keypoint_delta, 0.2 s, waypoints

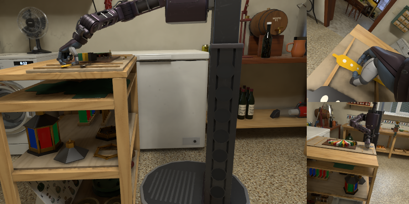R -368 98 956, -1 99 -17, -100 0 7, 15, tips 13 16 90, 15 51 91, 6 36 61, -8 34 55, -18 33 49. Base. Camera 944, -1 27 96, 100 2 0

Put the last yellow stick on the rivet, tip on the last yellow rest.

R500493501496500498505500497t500502500i500498500m500500498r500500498l500500499 B500500500
